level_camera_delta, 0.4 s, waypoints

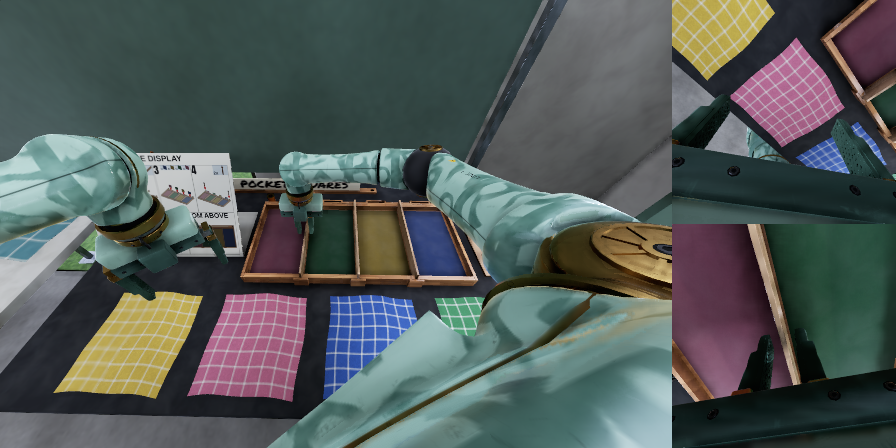R -92 519 446, 0 100 -3, 100 -1 -2, 24. L -260 353 200, 0 100 0, 82 0 58, 110. Base. Head -35 48. Camera 1385, 0 74 67, 100 0 0

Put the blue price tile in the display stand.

R517422507505500499500 L500500500 B500500500
